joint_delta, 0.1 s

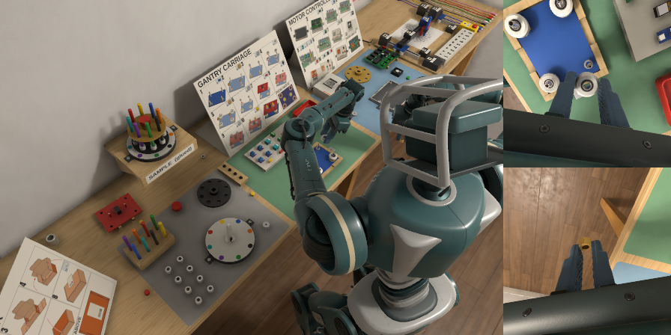R joints 106 68 -108 123 -87 84 90, 374 -279 969, 0 0 -100, 59 81 0, 13. L joints 88 -11 -98 54 84 -96 -36, 504 -61 931, 6 26 -96, 98 -21 1, 28. Torso joints 400. Base. Camera -279 531 1946, 58 -23 -78, -37 -93 0

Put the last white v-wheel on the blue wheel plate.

R500500500500500500501487 L497509499508498503500472 B500500500
